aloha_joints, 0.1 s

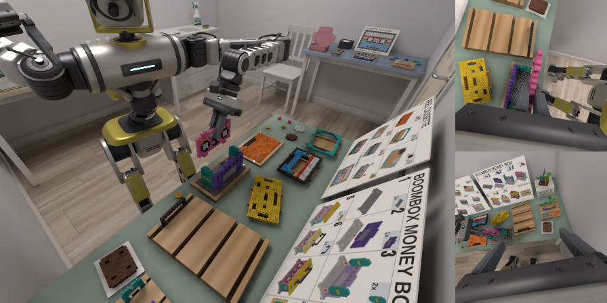R joints 59 144 -7 138 -27 61 9, 248 -255 1196, 64 23 -73, 26 -96 -8, 110. L joints 93 58 -86 135 -84 67 0, 325 97 966, 9 -44 -89, -98 -21 0, 9. Torso joints 368. Base. Camera 749 -209 1325, -59 50 -64, 63 77 3
[1.624, 1.010, -1.500, 2.360, -1.465, 1.169, -0.009, 0.08, 1.026, 2.510, -0.126, 2.400, -0.468, 1.061, 0.158, 1.00, 0.368, 0.000, 0.000, 0.000]

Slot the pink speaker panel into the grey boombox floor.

[1.647, 1.049, -1.518, 2.394, -1.448, 1.160, -0.023, 0.00, 1.023, 2.511, -0.122, 2.396, -0.466, 1.063, 0.158, 1.00, 0.367, 0.000, 0.000, 0.000]
